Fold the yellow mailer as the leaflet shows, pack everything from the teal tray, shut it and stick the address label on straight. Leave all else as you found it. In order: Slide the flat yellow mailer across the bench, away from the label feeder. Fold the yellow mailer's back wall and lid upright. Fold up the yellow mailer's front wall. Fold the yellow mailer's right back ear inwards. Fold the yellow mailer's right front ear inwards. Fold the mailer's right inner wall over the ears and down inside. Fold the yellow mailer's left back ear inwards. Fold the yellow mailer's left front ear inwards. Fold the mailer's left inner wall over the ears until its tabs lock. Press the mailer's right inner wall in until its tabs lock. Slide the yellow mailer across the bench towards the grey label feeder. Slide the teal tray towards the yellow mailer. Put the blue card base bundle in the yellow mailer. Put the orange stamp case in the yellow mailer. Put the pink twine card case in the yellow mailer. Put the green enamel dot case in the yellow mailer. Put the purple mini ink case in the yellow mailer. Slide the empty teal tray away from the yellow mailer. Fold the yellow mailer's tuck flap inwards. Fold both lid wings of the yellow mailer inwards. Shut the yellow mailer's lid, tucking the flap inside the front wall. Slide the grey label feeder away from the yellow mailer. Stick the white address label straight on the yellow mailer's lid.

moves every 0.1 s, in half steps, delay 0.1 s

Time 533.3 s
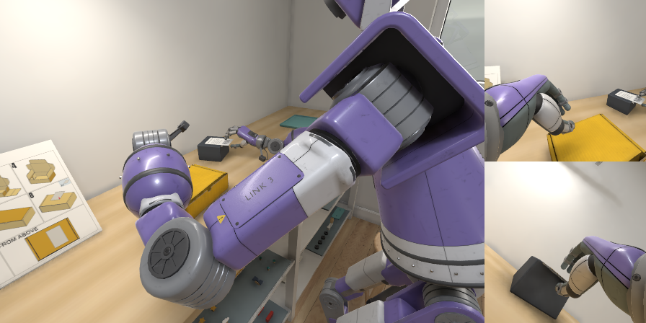C527 R483611515426548547452413514030t515524625i521569626m504569625r487570622e597585469 L442581418516578560577529442018t515472624i521438625m504440625r487438622e481567307

Lt502484495i500512497m500507498
Lt500499500i500501500m500501500r500501500
Rt500503500i500497500m500497500r500497500 Lt500500501
Rt500506500i500495500m500495500r500494500 Lt500503501i500499500m500499500
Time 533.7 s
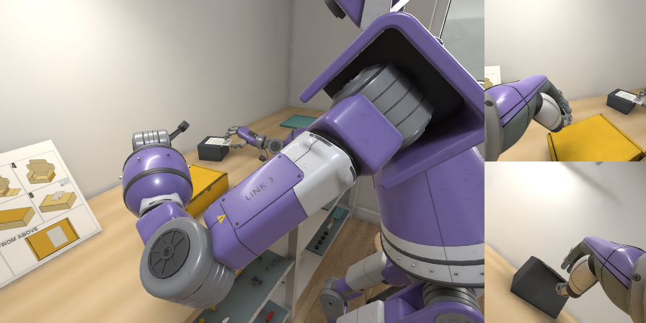C527 R483611515426548547452413514029t515525625i521569626m504569626r487569622e597585469 L442581418516578560577529442005t515464623i521444625m504443625r487441621e481567307

Ri500494500m500494500 Lt502485494i500509496m500504498
Rt500505500i500494500m500494500r500494500 Lt500499500i500499500m500499500
Rt500505500i500494500m500494500r500494500 Lt500491497i500503499m500502499
Rt500505500i500494500m500494500r500494500 Lt501485494i499508497m500504499
